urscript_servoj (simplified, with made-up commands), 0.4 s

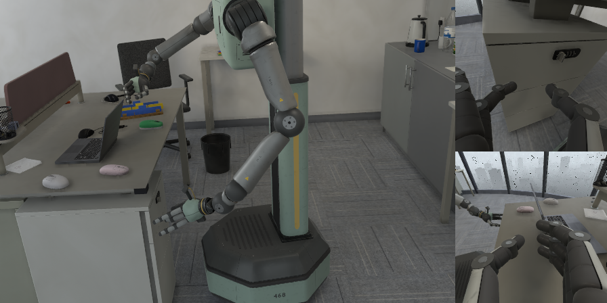R joints 22 75 -50 89 -25 55 126, 493 -312 382, 28 93 -25, 96 -28 4, 18, tips 0 -19 145, 23 17 146, 0 17 146, -23 17 146. L joints -23 21 -7 71 -25 27 91, 385 215 71, 78 -52 -34, -54 -84 5, 43, tips 0 31 145, 23 -98 133, 0 -29 146, -23 -103 129. Torso joints 657. Base. Camera 358 1745 912, -12 -92 -38, -99 15 -6
right: servoj([0.3882, 1.3104, -0.8740, 1.5524, -0.4295, 0.9547, 2.1962])
right: rq_move(219)
right: set_thumb([0.000, -0.019, 0.145])
right: set_index([0.023, 0.017, 0.146])
right: set_middle([0.000, 0.017, 0.146])
right: set_ring([-0.023, 0.017, 0.146])
left: servoj([-0.3977, 0.3611, -0.1232, 1.2425, -0.4449, 0.4784, 1.5799])
left: rq_move(168)
left: set_thumb([0.000, 0.031, 0.145])
left: set_index([0.023, -0.098, 0.133])
left: set_middle([0.000, -0.029, 0.146])
left: set_ring([-0.023, -0.103, 0.129])
set_torso([0.657])
set_base([0.000, 0.000, 0.0000])

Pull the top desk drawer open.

right: servoj([0.3871, 1.3112, -0.8737, 1.5530, -0.4285, 0.9549, 2.1965])
right: rq_move(218)
left: servoj([-0.2589, 0.5581, -0.2058, 1.2275, -0.6075, 0.3221, 1.6053])
left: rq_move(167)
left: set_thumb([0.000, 0.032, 0.145])
left: set_index([0.023, -0.102, 0.129])
left: set_middle([0.000, -0.030, 0.146])
left: set_ring([-0.023, -0.102, 0.129])
set_base([0.000, 0.000, -0.0003])
